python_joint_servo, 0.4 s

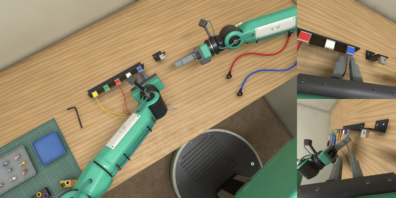R joints 74 50 -96 111 -62 11 21, 574 -49 102, 30 89 -35, 25 -43 -87, 21. L joints 83 38 -105 113 30 -52 -83, 634 76 49, 66 -30 -69, -15 -95 27, 14. Torso joints 633. Camera 404 248 931, 16 -15 -98, -64 -77 1
right.servo_j([1.291, 0.880, -1.672, 1.942, -1.080, 0.191, 0.360])
right.gripper.move(0.021)
left.servo_j([1.454, 0.662, -1.839, 1.966, 0.524, -0.914, -1.448])
left.gripper.move(0.014)
torso.move(0.633)

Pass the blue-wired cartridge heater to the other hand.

right.servo_j([1.294, 0.881, -1.675, 1.945, -1.081, 0.189, 0.362])
left.servo_j([1.477, 0.682, -1.836, 2.002, 0.549, -0.929, -1.456])
